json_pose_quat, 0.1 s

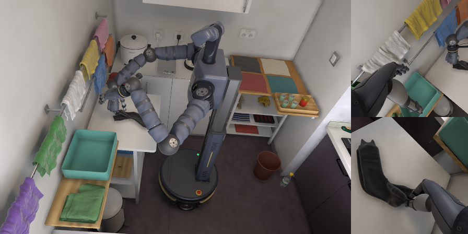R 600 -40 62, 2 -42 -91, -5 91 -42, 0, tips 12 42 125, 17 54 126, 6 45 63, -10 43 56, -22 42 51. L 525 279 442, 8 -2 -100, -94 32 -8, 96, tips 15 12 123, 21 -106 124, 4 -106 125, -13 -107 122, -28 -103 103. Base. Camera 257 1202 1370, -4 -69 -73, -99 -4 9
{"right": {"position": [0.600, -0.040, 0.062], "rotation": [0.004, -0.029, 0.977, -0.213], "gripper": 0.000, "thumb": [0.012, 0.042, 0.125], "index": [0.017, 0.054, 0.126], "middle": [0.006, 0.045, 0.063], "ring": [-0.010, 0.043, 0.056], "little": [-0.022, 0.042, 0.051]}, "left": {"position": [0.525, 0.279, 0.442], "rotation": [0.026, -0.581, 0.813, -0.033], "gripper": 0.096, "thumb": [0.015, 0.012, 0.123], "index": [0.021, -0.106, 0.124], "middle": [0.004, -0.106, 0.125], "ring": [-0.013, -0.107, 0.122], "little": [-0.028, -0.103, 0.103]}, "base": [0.000, 0.000, 0.000]}

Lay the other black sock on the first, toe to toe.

{"right": {"position": [0.606, -0.035, 0.054], "rotation": [0.012, -0.041, 0.972, -0.230], "gripper": 0.001, "thumb": [0.018, 0.073, 0.112], "index": [0.022, 0.023, 0.111], "ring": [-0.010, 0.043, 0.055]}, "left": {"index": [0.021, -0.105, 0.124], "little": [-0.028, -0.104, 0.102]}}
